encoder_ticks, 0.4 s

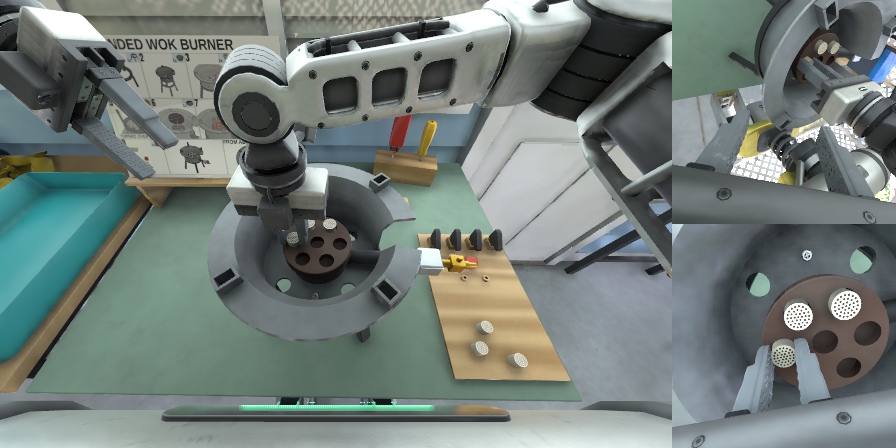R joints 101 3 -94 103 100 -84 103, 318 68 203, 0 1 -100, -7 -100 -1, 21. L joints 105 68 -89 101 141 -96 36, 349 225 333, -33 -59 -74, 0 -78 63, 62. Torso joints 418. Base. Head 0 52. Camera 115 0 496, 62 0 -79, 0 -100 0
3194,2087,977,3224,3180,1096,3223,21,3240,2818,1038,3199,3656,951,2452,62,418,0,0,2048,2048,2640

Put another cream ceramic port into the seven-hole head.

3194,2087,977,3224,3181,1096,3223,36,3240,2818,1038,3199,3656,951,2452,62,418,0,0,2048,2050,2639
